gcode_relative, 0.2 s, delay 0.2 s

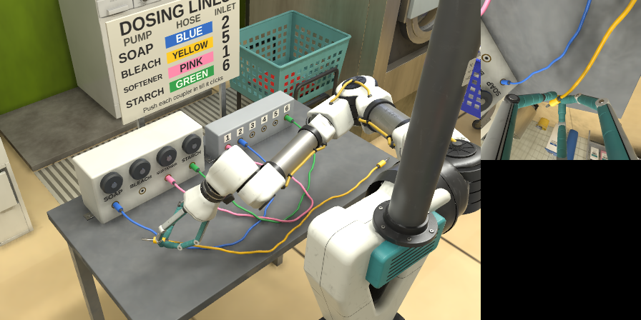R 478 139 87, 36 43 -83, -85 53 -9, 7, tips 0 -15 199, 1 5 195, -7 7 198. Base. Camera -304 490 1024, 63 -46 -63, -59 -81 0

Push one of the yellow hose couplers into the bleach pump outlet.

G91 G1 X26.7 Y-11.7 Z-2.7 A-0.3 B0.1 C-9.6 S14.0
